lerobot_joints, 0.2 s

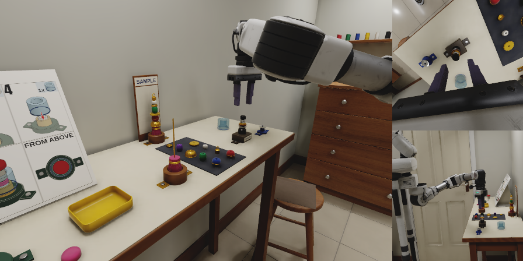R joints -42 102 76 109 74 98 145, 676 -115 145, 0 0 -100, 57 82 0, 42. Torso joints 601. Camera 479 622 291, 44 -84 -32, -89 -46 0
{"j1.pos": -41.9, "j2.pos": 101.9, "j3.pos": 76.2, "j4.pos": 109.4, "j5.pos": 74.0, "j6.pos": 98.4, "j7.pos": 144.8, "grip.pos": 39, "t1.pos": 601.4}

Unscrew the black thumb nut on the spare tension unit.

{"j1.pos": -41.7, "j2.pos": 100.5, "j3.pos": 76.9, "j4.pos": 110.5, "j5.pos": 75.4, "j6.pos": 98.1, "j7.pos": 150.1, "grip.pos": 39, "t1.pos": 601.4}
